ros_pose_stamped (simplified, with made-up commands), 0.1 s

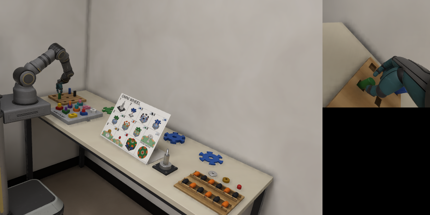R 454 280 874, 0 0 -100, 0 100 0, 15, tips 13 20 104, 13 60 105, 5 36 62. Base. Camera -680 -1651 1597, 74 58 -33, 65 -75 13
pose: {position: {x: 0.4543, y: 0.2795, z: 0.8742}, orientation: {x: -0.001, y: -1.000, z: 0.002, w: 0.002}}
gripper: {position: 0.0153}
thumb: {thumb_x: 0.0128, thumb_y: 0.0200, thumb_z: 0.1042}
index: {index_x: 0.0133, index_y: 0.0596, index_z: 0.1052}
middle: {middle_x: 0.0048, middle_y: 0.0360, middle_z: 0.0622}
base: {forward: 0.0000, left: 0.0000, turn_left: 0.000}

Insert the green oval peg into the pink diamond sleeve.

pose: {position: {x: 0.4547, y: 0.2795, z: 0.8615}, orientation: {x: -0.001, y: -1.000, z: 0.002, w: 0.000}}
gripper: {position: 0.0088}
thumb: {thumb_x: 0.0127, thumb_y: 0.0231, thumb_z: 0.1037}
index: {index_x: 0.0132, index_y: 0.0558, index_z: 0.1047}
middle: {middle_x: 0.0048, middle_y: 0.0370, middle_z: 0.0617}
base: {forward: -0.0001, left: 0.0002, turn_left: 0.000}
